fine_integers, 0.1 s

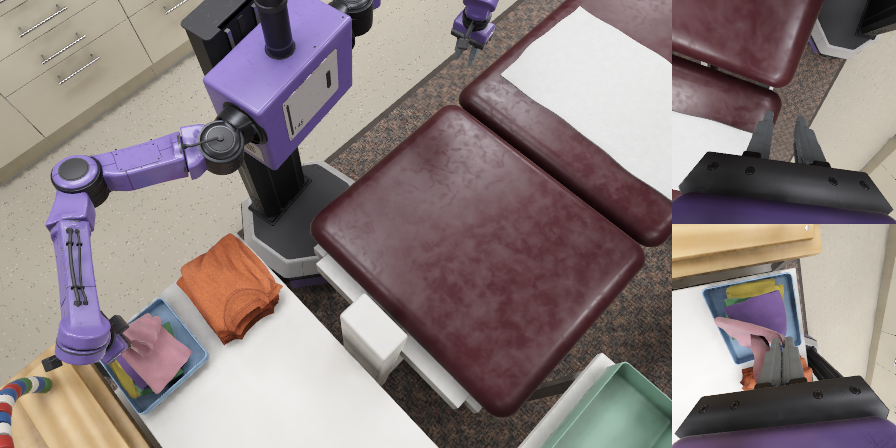R 132 -686 976, -26 5 -96, -95 17 27, 6. L 329 407 942, 0 0 -100, -100 0 0, 30. Base. Camera 654 -547 2024, -26 30 -92, 80 60 -4
13152,-68636,97621,18959,-22637,-3104,582,32877,40693,94194,-22155,22208,15,3045,0,0,0

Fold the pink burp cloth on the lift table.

15426,-68519,100930,19296,-23035,-2349,0,32895,40748,94148,-22163,22213,13,3045,1,3,3
